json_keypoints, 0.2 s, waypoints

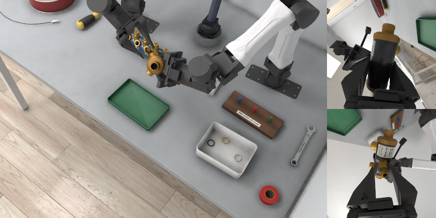R 339 -68 1004, 16 89 -42, -90 31 31, 42. L 340 -25 980, 0 -99 -15, 66 12 -75, 52. Camera 940 320 1836, -46 -25 -85, -50 86 2
{"right": {"points": [320.2, -175.8, 1054.0, 367.0, -78.0, 993.9, 311.1, -59.0, 1013.5]}, "left": {"points": [339.8, 94.1, 998.0, 364.1, -20.3, 952.9, 316.5, -28.7, 1006.9]}}

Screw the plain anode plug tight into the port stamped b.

{"right": {"points": [319.7, -176.4, 1060.1, 369.5, -72.9, 1013.6, 308.2, -64.3, 1008.5]}, "left": {"points": [339.9, 94.1, 998.0, 361.0, -20.9, 956.6, 320.0, -28.2, 1003.1]}}
